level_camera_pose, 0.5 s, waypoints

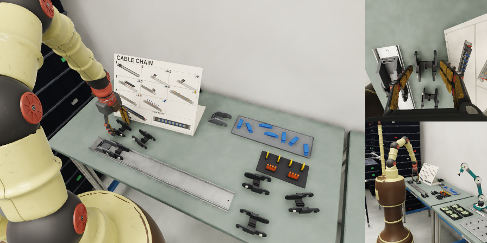R -351 787 681, 0 100 1, 54 -1 84, 80. Base. Camera 824, -6 75 66, 100 8 0
R412697420500600501554499584080 B500500500

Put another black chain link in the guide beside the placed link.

R412697420501600500554499584045
